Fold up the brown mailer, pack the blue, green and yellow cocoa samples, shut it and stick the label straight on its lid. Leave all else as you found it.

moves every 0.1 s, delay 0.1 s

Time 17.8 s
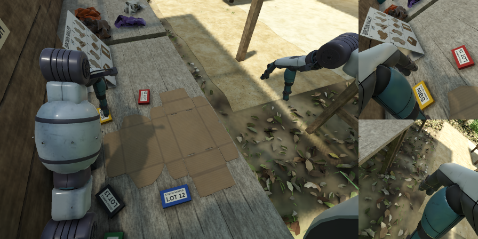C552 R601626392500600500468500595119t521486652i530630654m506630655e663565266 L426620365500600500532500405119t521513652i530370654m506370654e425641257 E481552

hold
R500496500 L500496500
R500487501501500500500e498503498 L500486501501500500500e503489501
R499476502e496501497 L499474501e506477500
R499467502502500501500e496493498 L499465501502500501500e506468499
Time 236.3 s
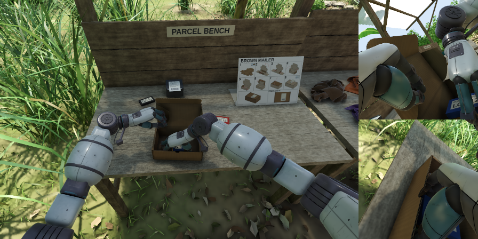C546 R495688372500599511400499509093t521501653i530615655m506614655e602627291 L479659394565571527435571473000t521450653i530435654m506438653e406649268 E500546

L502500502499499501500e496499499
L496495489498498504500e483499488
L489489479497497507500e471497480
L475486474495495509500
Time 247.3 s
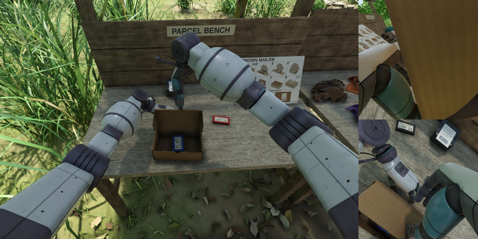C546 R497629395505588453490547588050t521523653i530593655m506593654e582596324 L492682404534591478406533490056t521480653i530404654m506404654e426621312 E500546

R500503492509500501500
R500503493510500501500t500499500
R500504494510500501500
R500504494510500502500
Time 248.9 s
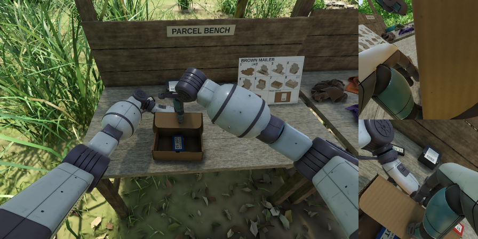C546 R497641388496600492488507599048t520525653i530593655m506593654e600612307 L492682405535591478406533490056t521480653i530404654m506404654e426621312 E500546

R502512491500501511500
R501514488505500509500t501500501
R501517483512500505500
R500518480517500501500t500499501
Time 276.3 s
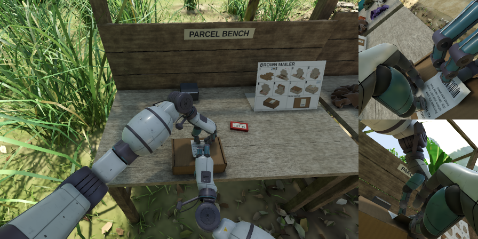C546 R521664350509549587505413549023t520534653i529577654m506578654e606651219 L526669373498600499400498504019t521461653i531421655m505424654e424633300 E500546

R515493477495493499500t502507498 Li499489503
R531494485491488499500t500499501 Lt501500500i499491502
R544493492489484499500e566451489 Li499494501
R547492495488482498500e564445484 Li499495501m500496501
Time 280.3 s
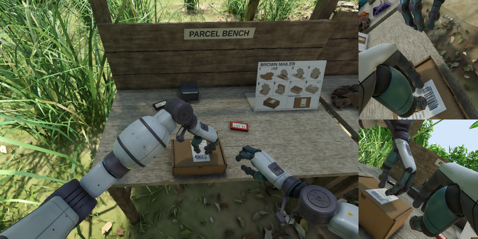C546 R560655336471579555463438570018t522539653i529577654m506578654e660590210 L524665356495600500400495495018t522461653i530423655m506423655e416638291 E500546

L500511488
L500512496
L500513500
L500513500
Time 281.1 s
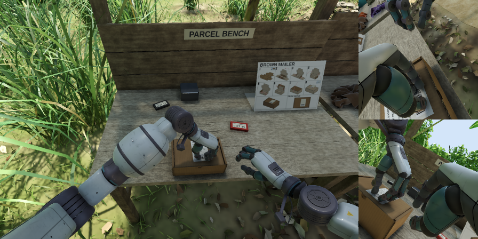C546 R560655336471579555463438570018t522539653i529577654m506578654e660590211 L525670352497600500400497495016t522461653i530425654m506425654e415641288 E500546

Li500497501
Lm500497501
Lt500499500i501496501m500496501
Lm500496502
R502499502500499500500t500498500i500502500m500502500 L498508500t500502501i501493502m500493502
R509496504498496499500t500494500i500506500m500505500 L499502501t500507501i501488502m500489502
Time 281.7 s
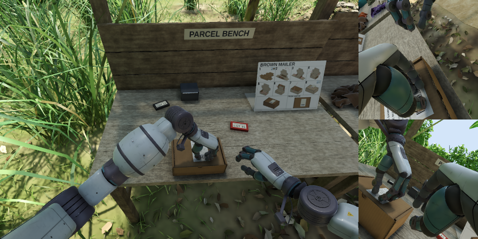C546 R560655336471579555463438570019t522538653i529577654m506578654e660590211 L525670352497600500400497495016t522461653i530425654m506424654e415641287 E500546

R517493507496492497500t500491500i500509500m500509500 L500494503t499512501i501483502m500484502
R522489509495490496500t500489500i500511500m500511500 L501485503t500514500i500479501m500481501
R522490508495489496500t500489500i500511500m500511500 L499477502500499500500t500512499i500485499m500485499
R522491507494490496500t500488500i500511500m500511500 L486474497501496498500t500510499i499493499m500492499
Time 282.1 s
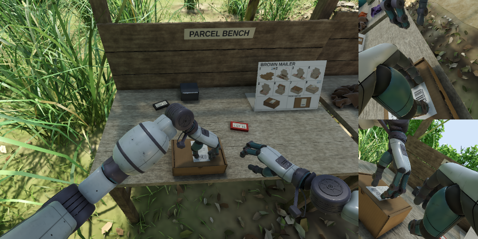C546 R567651338469583546452444568042t521527653i530589654m506589654e664577214 L524665352496600500400496495050t521475654i530404655m506404655e414639289 E500546

R521491506494490496500t500488500i500511500m500511500 L471476493502492496500t500510499i500495499m500495499
R521490507495490496500t500488500i500512500m500511500 L453481490503487493500t500511500i500494500m500494500
R519492506495490497500t500488500i500512500m500511500 L441486488503484491500t500511500i500491500m500492500e448508451
R513495504t500488500i500512500m500511500 L435488487503483490500t500512500i500490500m500490500e444507441
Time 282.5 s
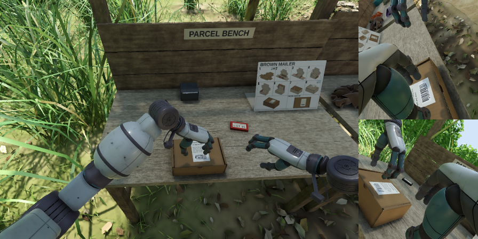C546 R576648340467588535440452564070t521513653i530603655m506603654e667569218 L508656349504600503402505479070t521487653i530396655m506396654e399641278 E500546

Rt500491500m500509500 L435487486503483490500i500492500m500492500
L435487486504482490500
R500500499500500499500 L435488486504482491500
L438489486503483491500e456489434
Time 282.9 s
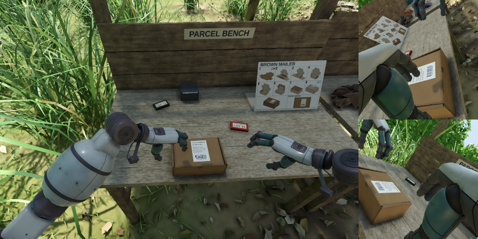C546 R577647340467588534438453563087t521504653i530611655m506611654e667568219 L483651344517598511412520457086t521495653i530389655m506389654e377640253 E500546

R500501500 L443489488503485492500e463487438
L454492490503487493500e472488448
L465495493502490495500e480490461
L481498496
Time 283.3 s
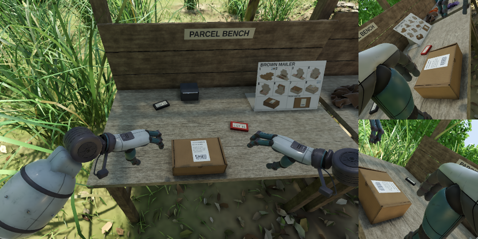C546 R577648340468588534438453563087t521504653i530611655m506612654e667567219 L465647341524595518424530443086t521495653i530389655m506389654e365635232 E500546

hold
hold
hold
hold
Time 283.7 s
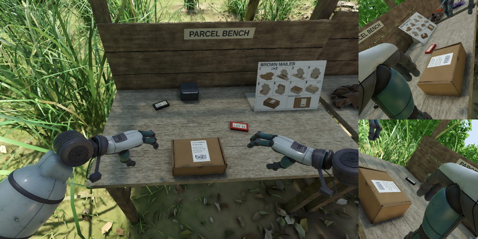C546 R577648340468588534438453563087t521504653i530611655m506612654e667567219 L463646340524595519425531442086t521495653i530389655m506389654e364634230 E500546

hold
hold
R499501499
hold
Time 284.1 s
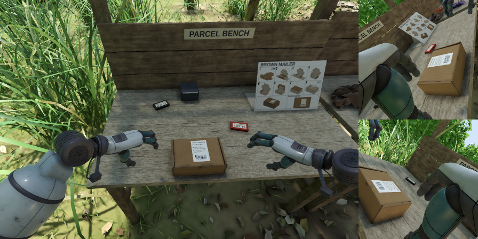C546 R577648340468588534438453563087t521504653i530611655m506612654e667567219 L463646340524595519425531442086t521495653i530389655m506389654e364634230 E500546

hold
hold
hold
hold
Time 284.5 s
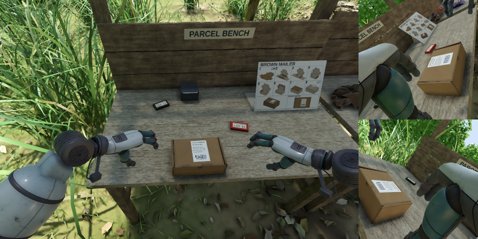C546 R577648340468588534438453563087t521504653i530611655m506612654e667567219 L463646340524595519425531442086t521495653i530389655m506389654e364634230 E500546

hold
hold
hold
hold
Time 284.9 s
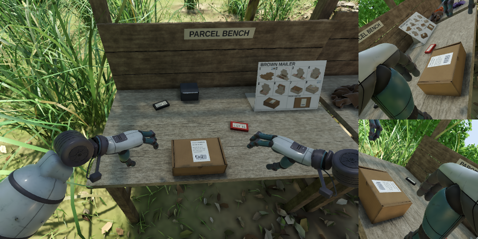C546 R577648340468588534438453563087t521504653i530611655m506612654e667567219 L463646340524595519425531442086t521495653i530389655m506389654e364634230 E500546

done
